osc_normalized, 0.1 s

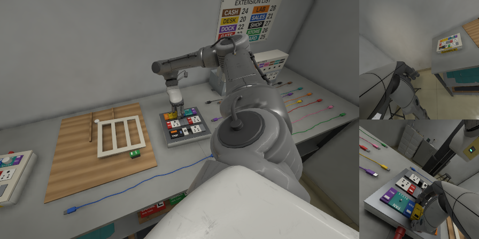R 480 -545 66, 0 0 -100, -80 61 0, 43, tips 14 20 134, 26 80 136, 7 80 135, -11 47 60. L 406 561 310, 0 0 -100, -100 0 0, 104, tips 9 10 133, 25 -112 135, 6 -113 135, -11 -113 131. Base. Head -52 46. Camera 103 -64 642, 42 -55 -72, -79 -61 0

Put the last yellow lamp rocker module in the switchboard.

[-0.016, 0.008, 0.057, 0.004, 0.023, 0.001, 0.08, 0.000, -0.014, 0.000, 0.000, 0.007, 0.000, 0.000, 0.013, 0.000, 0.000, 0.000, 0.000, 0.000, 0.000, 0.000, 0.000, 0.000, 0.000, -1.00, 0.000, 0.000, 0.000, 0.000, 0.000, 0.000, 0.000, 0.000, 0.000, 0.000, 0.000, 0.000, 0.000, 0.000, 0.000, 0.000, 0.000]
